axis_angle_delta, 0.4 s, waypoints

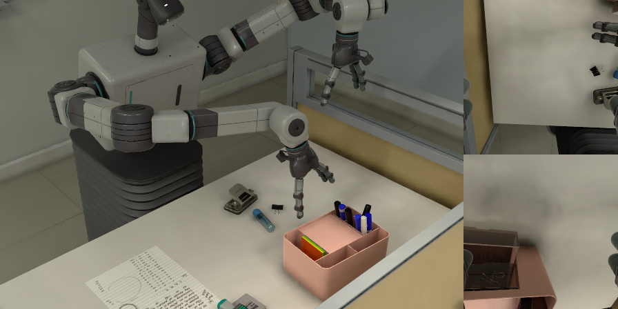R 678 134 869, 18 26 -95, -21 95 22, 126, tips 0 -75 146, 12 74 147, -12 74 147. L 595 327 1080, 0 0 -100, 0 -100 0, 126, tips 0 75 145, 12 -74 147, -12 -74 147. Camera 1560 -888 1797, -66 55 -51, 65 76 -2

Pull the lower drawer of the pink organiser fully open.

right position: 2.3 -0.2 -2.7; rotation: -0.03 0.05 -1.00 0.6; thumb: 0.0 0.0 0.0; index: 0.0 0.0 0.0; middle: 0.0 0.0 0.0
left position: 0.0 0.0 0.0; rotation: 0.69 -0.71 0.17 0.1
